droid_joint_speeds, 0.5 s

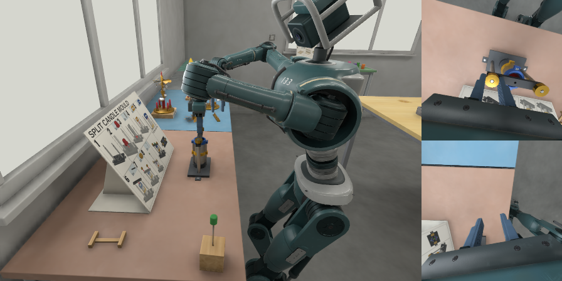R joints 125 67 -124 120 -79 82 115, 380 -297 172, -1 1 -100, -92 -39 0, 38. L joints 103 0 -103 83 105 -78 88, 421 -84 157, 0 -2 -100, -14 99 -2, 27. Torso joints 425. Base. Camera 216 827 558, 15 -89 -44, -98 -18 2

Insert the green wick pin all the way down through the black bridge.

[-0.01, -0.01, 0.00, 0.00, 0.00, -0.01, 0.00, 0.66, -0.11, 0.02, 0.12, -0.01, -0.12, -0.11, -2.04, 0.81, 0.002, 0.000, 0.000, 0.000]
